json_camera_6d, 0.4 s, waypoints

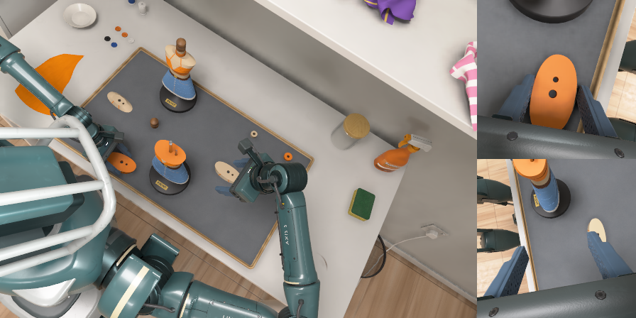R -22 44 870, -58 3 81, 52 -75 40, 74. L -360 11 1073, 30 53 79, -41 82 -40, 54. Base. Camera 1074, 18 -36 -92
{"right": {"position": [-0.022, 0.044, 0.870], "rotation": [-0.623, -0.657, -0.424, 0.521, -0.753, 0.402], "gripper": 0.074}, "left": {"position": [-0.360, 0.011, 1.073], "rotation": [0.863, 0.204, -0.462, -0.408, 0.820, -0.401], "gripper": 0.054}, "base": [0.000, 0.000, 0.000]}

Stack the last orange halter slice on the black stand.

{"right": {"position": [-0.022, 0.044, 0.870], "rotation": [-0.623, -0.657, -0.424, 0.520, -0.753, 0.402], "gripper": 0.074}, "left": {"position": [-0.344, -0.010, 1.029], "rotation": [0.867, 0.203, -0.456, -0.406, 0.818, -0.408], "gripper": 0.049}, "base": [0.000, 0.000, 0.000]}
